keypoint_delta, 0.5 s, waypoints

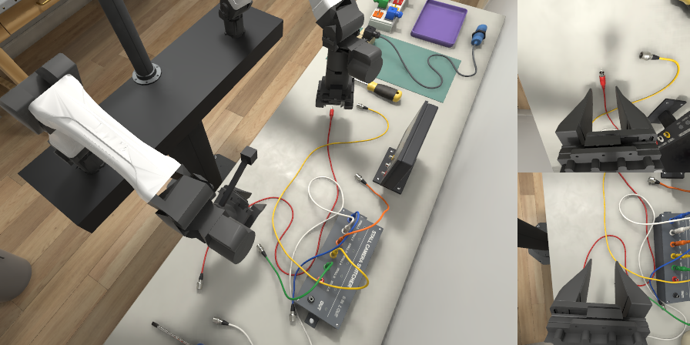R -33 601 248, 35 88 32, 75 -6 -65, 40. L 182 664 567, 5 98 -19, 98 -8 -19, 40. Camera 1511, -4 88 47, 100 4 0

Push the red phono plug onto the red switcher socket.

R498502498501495508498500504 L500500500500500500500500500
